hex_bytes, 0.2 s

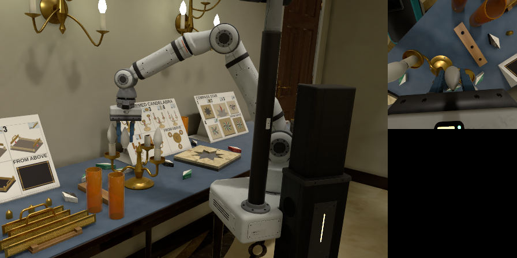R -240 343 1239, -2 100 0, -96 -2 -27, 33. Base. Camera 1333, 1 23 97, 100 -4 0

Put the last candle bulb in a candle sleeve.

61F6BC6FE7FF7FE4DCBA7800800800
